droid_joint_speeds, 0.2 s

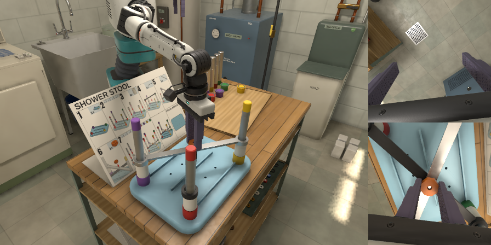R joints 74 113 -97 49 109 -78 -75, 48 -813 151, 0 0 -100, -14 99 0, 32. L joints -30 130 42 103 123 -86 36, 420 308 341, 0 0 -100, 0 100 0, 128. Torso joints 392. Base. Camera -195 -1351 618, 30 78 -55, 93 -37 0

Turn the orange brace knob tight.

[-0.19, 0.00, 0.01, 0.00, 0.18, 0.07, 1.89, 0.82, 0.00, 0.00, 0.00, 0.00, 0.00, 0.00, 0.00, 0.00, -0.001, 0.000, 0.000, 0.00]
